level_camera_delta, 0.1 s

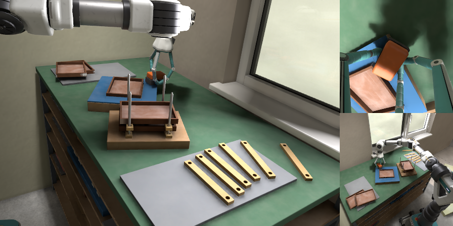R -21 434 1184, -10 99 4, 55 9 -83, 36, tips 0 -42 199, 5 15 194, -5 15 194. Base. Camera 1290, 4 44 90, 100 -8 0

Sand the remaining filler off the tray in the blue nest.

R494499478500500499485t500534492i487480491m514480491 B500500499
